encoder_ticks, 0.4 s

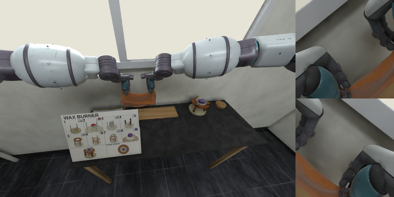R joints 122 42 -113 116 59 -60 76, 688 -75 285, 0 0 -100, 99 17 0, 0, tips 22 52 151, 29 72 154, 6 69 153. L joints 119 44 -109 117 58 -63 74, 683 90 286, 1 0 -100, -99 16 -1, 0, tips 23 -50 152, 29 -71 154, 6 -68 153. Torso joints 531. Base. Head -5 42. Camera 158 -6 694, 74 -7 -67, -9 -100 0
3435,2526,766,3366,2722,1361,2909,0,22,52,151,29,72,154,6,69,153,3403,2553,807,3379,2709,1331,2892,0,23,-50,152,29,-71,154,6,-68,153,531,0,0,2048,1991,2526

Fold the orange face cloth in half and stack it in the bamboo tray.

3435,2526,766,3365,2722,1362,2909,0,24,69,144,29,56,148,6,66,151,3404,2553,807,3379,2710,1331,2891,0,24,-70,144,29,-56,149,6,-64,151,531,2,62,2048,1991,2526
